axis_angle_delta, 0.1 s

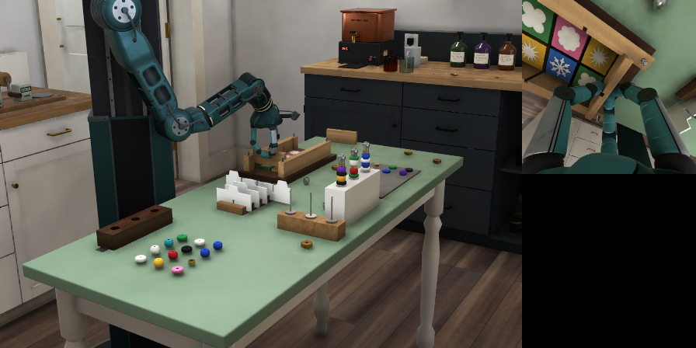R -150 409 77, -4 4 -100, 76 -65 -5, 8, tips 0 -18 152, 9 5 150, -8 5 151. Base. Camera 1830 151 644, -95 11 -30, 12 99 -2

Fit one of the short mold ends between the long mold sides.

position: 0.0 0.0 -0.6; gripper: 0.0; thumb: 0.0 1.7 -0.9; index: 0.0 -0.9 -0.2; middle: 0.5 -1.1 -0.5
base: 0.0 0.0 0.0
